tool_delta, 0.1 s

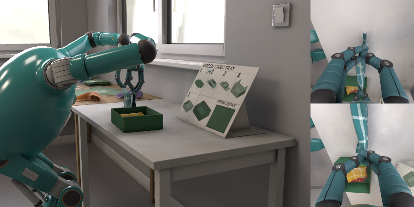R -104 225 1743, -7 100 -3, 93 7 37, 0, tips 0 -5 146, 12 1 145, -12 6 148. L -171 226 1912, -5 100 -2, 93 5 35, 0, tips 0 4 144, 12 -6 147, -12 -1 145. Base. Camera 365, 0 17 99, 100 1 0

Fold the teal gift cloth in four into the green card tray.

R499515508504501501500t500509495i500496498m500491496 L500515508504500500500t500492496i500508496m500504498 B500500500
